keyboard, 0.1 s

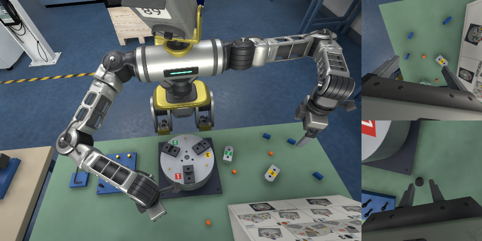R -126 696 132, 0 100 0, 53 0 -85, 38. L 392 575 356, 0 100 0, -28 0 -96, 110. Base. Camera 757, -5 81 58, 100 6 0

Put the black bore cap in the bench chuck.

R> a1 f2
